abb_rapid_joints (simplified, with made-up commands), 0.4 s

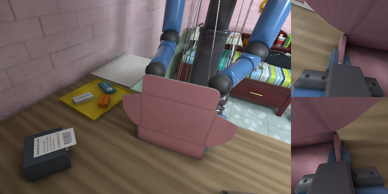R joints -5 2 88 -2 -58 6, 562 -180 825, 54 1 -84, 0 -100 -1, 16. L joints -25 7 83 -16 -59 29, 561 48 828, 56 -1 -83, -1 -100 0, 13. Torso joints 743. Base. Camera 992 -31 1300, -77 -26 -58, -35 93 5
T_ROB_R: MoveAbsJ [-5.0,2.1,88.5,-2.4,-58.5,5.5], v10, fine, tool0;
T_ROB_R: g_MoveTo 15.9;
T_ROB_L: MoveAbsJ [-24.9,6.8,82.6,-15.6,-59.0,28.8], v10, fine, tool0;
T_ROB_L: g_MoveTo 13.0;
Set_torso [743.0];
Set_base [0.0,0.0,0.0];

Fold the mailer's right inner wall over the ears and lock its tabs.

T_ROB_R: MoveAbsJ [-5.0,1.3,88.5,-3.4,-56.2,6.0], v10, fine, tool0;
T_ROB_R: g_MoveTo 12.3;
T_ROB_L: MoveAbsJ [-25.0,6.6,82.1,-16.2,-58.4,29.4], v20, fine, tool0;
T_ROB_L: g_MoveTo 3.8;
Set_torso [741.7];
Set_base [-0.1,0.0,0.0];
